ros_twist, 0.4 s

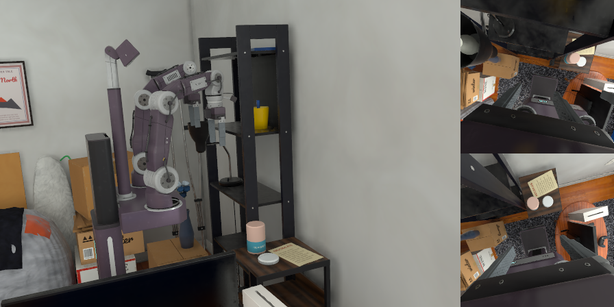R 327 -105 1181, 0 0 -100, 0 -100 0, 110. L 315 160 1232, 4 0 -100, -4 -100 0, 77. Camera -252 -1769 1455, 35 92 -18, 93 -37 -6

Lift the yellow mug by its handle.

right_twist: {linear: {x: 0.000, y: 0.000, z: 0.000}, angular: {x: 0.00, y: 0.00, z: 0.00}}
right_gripper: {position: 0.110}
left_twist: {linear: {x: 0.109, y: 0.010, z: 0.032}, angular: {x: -0.05, y: -0.43, z: -0.44}}
left_gripper: {position: 0.027}
